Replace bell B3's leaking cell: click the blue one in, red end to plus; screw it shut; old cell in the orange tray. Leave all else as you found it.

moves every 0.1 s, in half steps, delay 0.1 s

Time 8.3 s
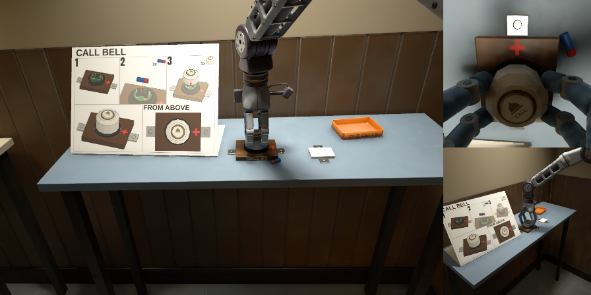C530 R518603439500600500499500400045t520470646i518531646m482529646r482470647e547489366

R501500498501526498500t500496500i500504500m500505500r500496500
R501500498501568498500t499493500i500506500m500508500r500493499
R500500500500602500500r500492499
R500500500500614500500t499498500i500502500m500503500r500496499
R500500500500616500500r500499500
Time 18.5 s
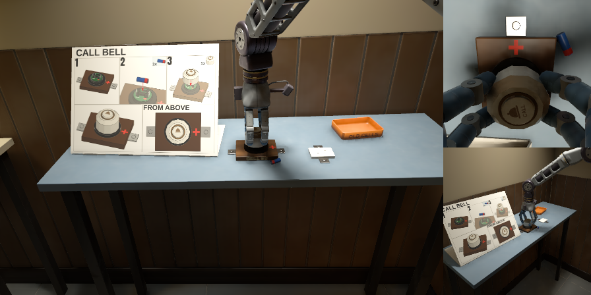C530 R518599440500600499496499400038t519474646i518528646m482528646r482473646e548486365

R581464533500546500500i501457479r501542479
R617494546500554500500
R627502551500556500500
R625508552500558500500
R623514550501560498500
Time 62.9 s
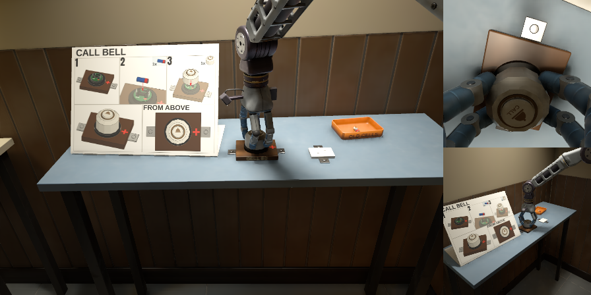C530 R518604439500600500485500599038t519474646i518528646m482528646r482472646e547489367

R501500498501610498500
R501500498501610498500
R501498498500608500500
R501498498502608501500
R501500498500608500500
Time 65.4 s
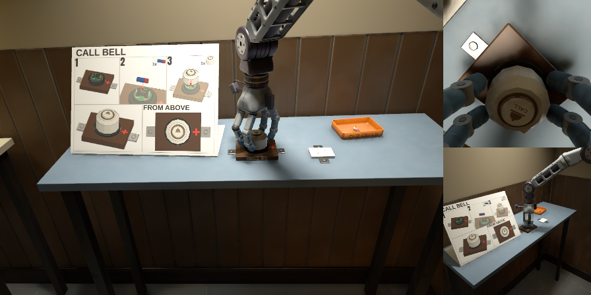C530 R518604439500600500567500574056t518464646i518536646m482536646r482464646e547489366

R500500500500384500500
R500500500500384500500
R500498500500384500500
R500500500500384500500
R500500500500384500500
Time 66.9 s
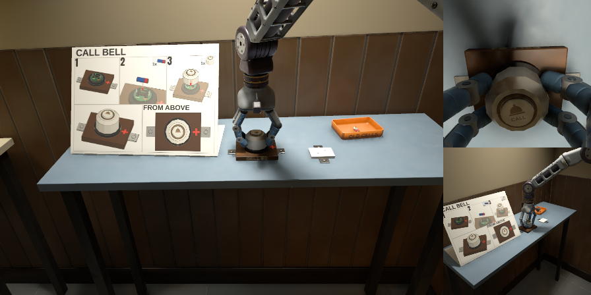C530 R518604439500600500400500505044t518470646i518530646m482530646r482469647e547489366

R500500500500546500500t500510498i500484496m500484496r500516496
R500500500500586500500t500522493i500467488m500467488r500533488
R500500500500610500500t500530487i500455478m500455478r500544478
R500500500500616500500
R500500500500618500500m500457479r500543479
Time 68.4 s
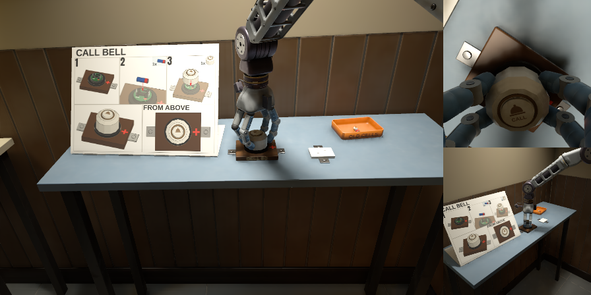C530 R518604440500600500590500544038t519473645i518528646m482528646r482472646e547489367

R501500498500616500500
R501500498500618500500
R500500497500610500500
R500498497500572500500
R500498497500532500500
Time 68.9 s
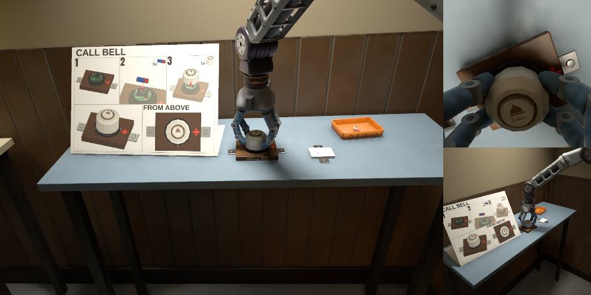C530 R518604439500600500588500452040t518471646i518527646m482528646r482473646e547490367

Ri500458479r500540480
hold
hold
R500498500500508500500t500516496i500477493m500477493r500522493
R500498500500502500500t499500500i500499500m500499500r500501500
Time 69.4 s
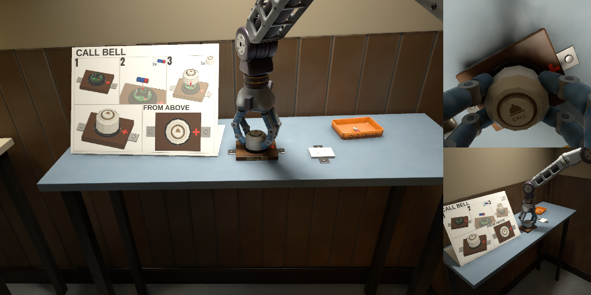C530 R518604439500600500588500452041t518471646i518527646m482528646r482473646e547489367

R500500500500504500500t500499500i500501500m500501500r500499500
R500500500
Rt500500499
R500494500t500499500i500500499m500500499r500500499
R500470500t500496500i500504500m500504500r500496500
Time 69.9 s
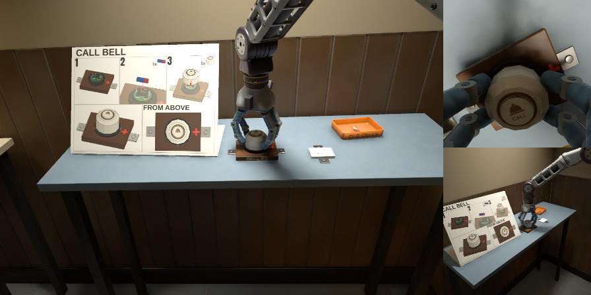C530 R518604439500600500587500452046t517468646i518530646m482531646r482470646e547489367

R501440498504502501500t501491500i500510500m500510500r500490500
R505424487519496508500t501488500i500515500m500512500r500485500
R511426470537492514500t501492501i500510500m500509500r500490500
R516434457552490518500t500497501i500504500
R518446451561488520500
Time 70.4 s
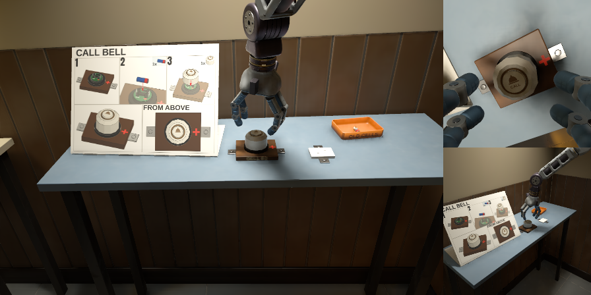C530 R519589436493598517588514455071t519456646i518544646m482542646r482457646e550474358

R520456452561488520500t500501500
R516462457555490518500
R514466463549492515500
R513468464549492513500
R513470467545494510500
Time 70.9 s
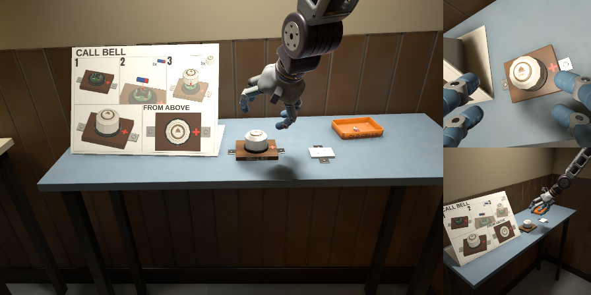C530 R523578426477577559587544477070t518457647i518543646m482543646r482457646e558454339

R509480479529496508500
hold
hold
hold
hold
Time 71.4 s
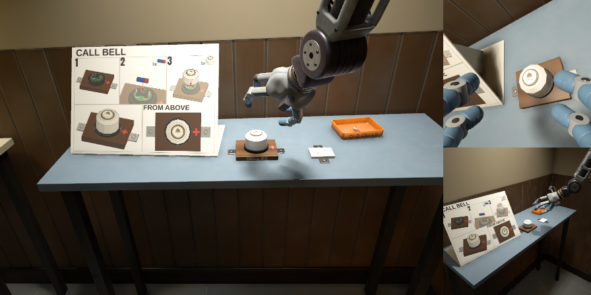C530 R525574423472565571585551488070t518457647i518543646m482543646r482457646e559451336

hold
hold
hold
hold
hold
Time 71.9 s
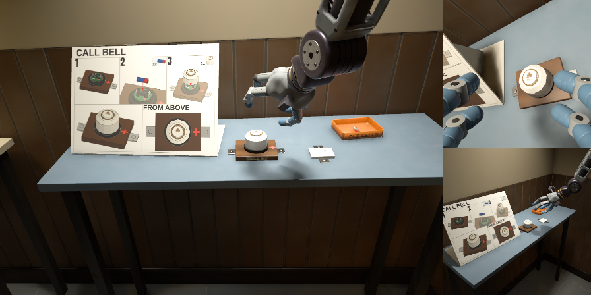C530 R525574423472565571585551488070t518457647i518543646m482543646r482457646e559451336

done
